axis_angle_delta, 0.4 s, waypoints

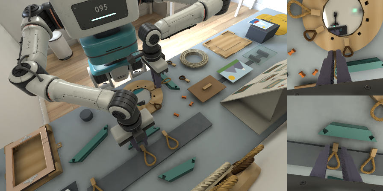R 576 -55 852, 7 2 -100, -17 99 1, 27. L 358 123 886, 0 7 -100, -99 -13 -1, 7. Base. Camera 786 -62 1420, -59 15 -79, 39 92 -11

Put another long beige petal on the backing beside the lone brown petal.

right position: 0.0 0.1 -0.1; rotation: -0.09 -0.93 -0.35 0.3
left position: -6.3 -3.3 -1.7; rotation: -0.01 0.00 1.00 32.8; gripper: 0.5
base: 0.0 0.0 0.0
